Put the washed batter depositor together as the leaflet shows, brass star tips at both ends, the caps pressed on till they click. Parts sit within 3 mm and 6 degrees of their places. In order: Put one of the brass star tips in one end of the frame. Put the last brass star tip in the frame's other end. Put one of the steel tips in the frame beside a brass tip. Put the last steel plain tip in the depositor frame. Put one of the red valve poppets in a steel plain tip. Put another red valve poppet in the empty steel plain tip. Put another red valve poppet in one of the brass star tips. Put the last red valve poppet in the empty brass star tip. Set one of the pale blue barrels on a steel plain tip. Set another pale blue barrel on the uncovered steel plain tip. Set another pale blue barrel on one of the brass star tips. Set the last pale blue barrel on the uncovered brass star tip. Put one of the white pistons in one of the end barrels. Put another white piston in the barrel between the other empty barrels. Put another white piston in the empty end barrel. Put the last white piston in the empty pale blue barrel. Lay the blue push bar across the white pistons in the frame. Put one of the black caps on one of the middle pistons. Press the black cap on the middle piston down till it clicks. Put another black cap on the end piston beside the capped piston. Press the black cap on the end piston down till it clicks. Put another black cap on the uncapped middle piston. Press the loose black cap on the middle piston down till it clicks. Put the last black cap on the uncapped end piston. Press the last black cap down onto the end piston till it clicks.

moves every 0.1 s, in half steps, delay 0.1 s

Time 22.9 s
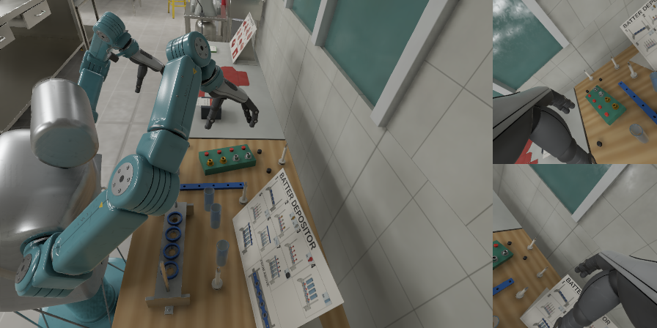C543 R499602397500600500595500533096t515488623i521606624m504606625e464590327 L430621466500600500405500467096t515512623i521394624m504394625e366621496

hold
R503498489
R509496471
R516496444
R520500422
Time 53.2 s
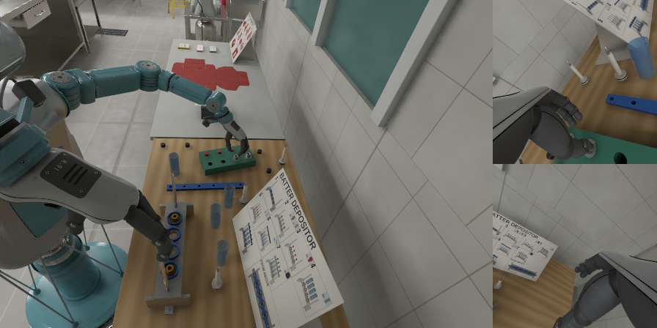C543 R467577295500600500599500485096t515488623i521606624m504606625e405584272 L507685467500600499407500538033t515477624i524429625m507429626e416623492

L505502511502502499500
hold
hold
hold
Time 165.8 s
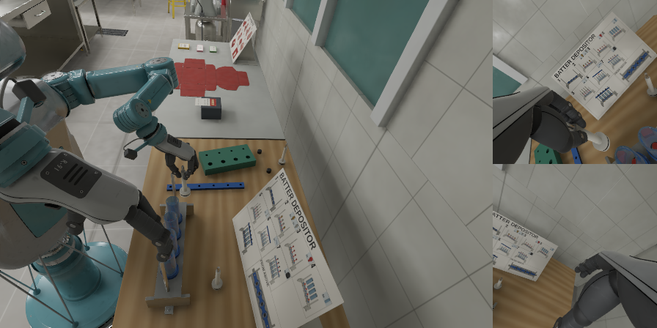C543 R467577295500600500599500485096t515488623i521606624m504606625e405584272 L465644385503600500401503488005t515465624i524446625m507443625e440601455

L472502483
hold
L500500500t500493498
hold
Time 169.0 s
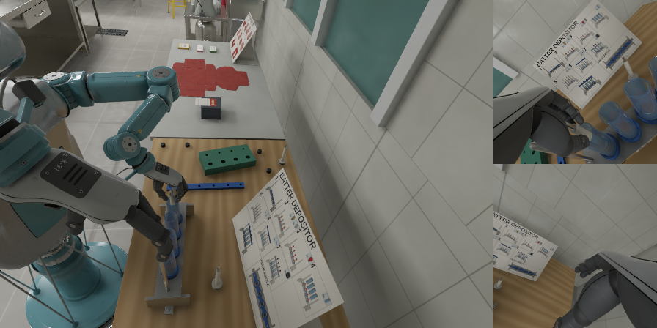C543 R467577295500600500599500485096t515488623i521606624m504606625e405585272 L458664380502600502401502488022t515472624i524436626m506435626e443607448

Lm501499500
hold
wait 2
L500478500
L500452500
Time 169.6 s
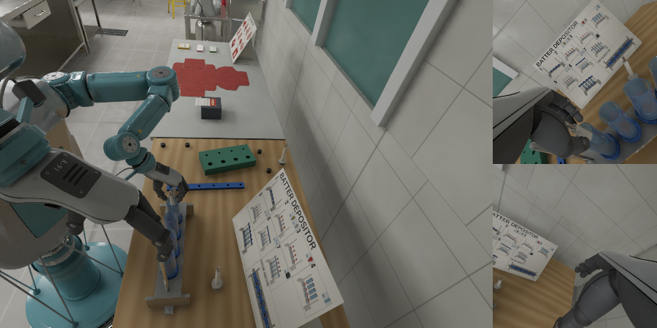C543 R467577295500600500599500485096t515488623i521606624m504606625e405585272 L458664380502600502401502488025t515474624i524433626m507433626e443607448

L500428500
L500418500499500502500t500501500i500499500m500499500e491454507
L500414500e489450507
L500420500499500502500e486442508
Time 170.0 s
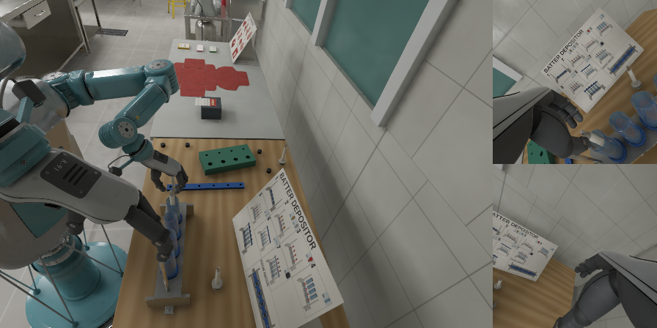C543 R467577295500600500599500485096t515488623i521606624m504606625e405584272 L458651380501600501401502488026t515474624i524433626m507433626e442600449

Re500500500 L500438500499500502500e485446506
L500458500e488460508
L502480499
hold
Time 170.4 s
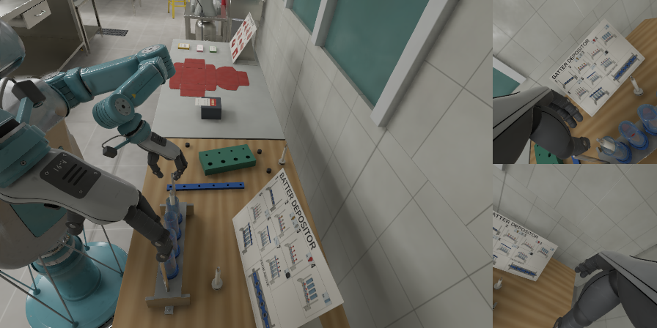C543 R467577295500600500599500485096t515488623i521606624m504606625e405584272 L458638380500600500401500489027t515474624i524432626m507432626e439590450

hold
hold
B502503496
B506514484
B513528468
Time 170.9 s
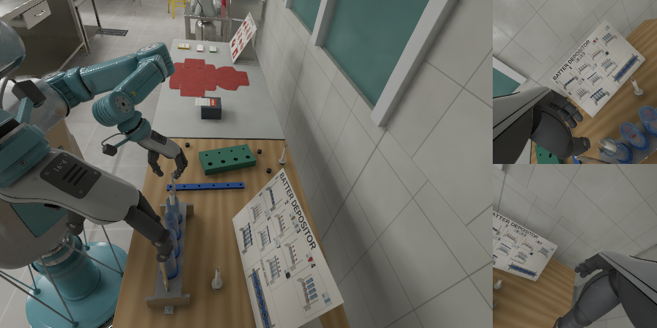C543 R467577294500600500599500484096t515488623i521606624m504606625e405584272 L458637380500600500401500489027t515474624i524432626m507432626e439589450

L504502505498500501500 B519540454
L504502505 B522547445
B523549443
B521545448
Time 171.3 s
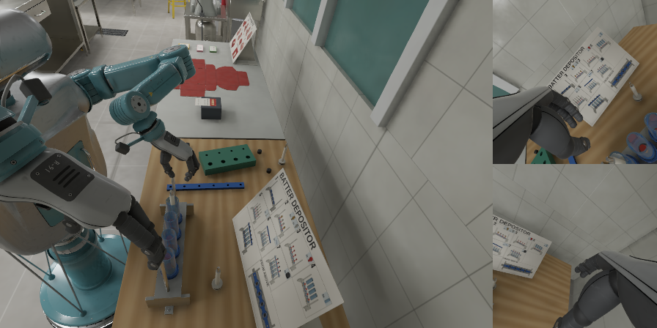C543 R465577293500600500596500472096t515488623i521606624m504606625e401584278 L468637379500600500400500502027t515474624i524432626m507432626e458589451

B517536458
B511522473
B504508490
hold
